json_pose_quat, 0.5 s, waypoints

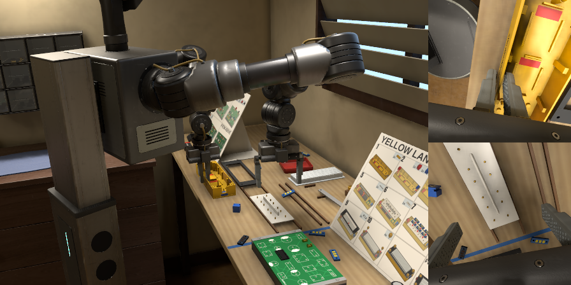R 369 -301 881, 0 0 -100, 84 -55 0, 110. L 335 22 802, 1 -1 -100, 92 -39 1, 11. Base. Camera -503 -1122 1415, 58 75 -32, 78 -63 -6
{"right": {"position": [0.369, -0.301, 0.881], "rotation": [0.000, -0.879, -0.476, -0.001], "gripper": 0.110}, "left": {"position": [0.335, 0.022, 0.802], "rotation": [0.005, 0.835, 0.550, 0.000], "gripper": 0.011}, "base": [0.000, 0.000, 0.000]}

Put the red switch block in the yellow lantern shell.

{"left": {"position": [0.335, 0.022, 0.867], "rotation": [0.006, 0.835, 0.550, 0.001]}}
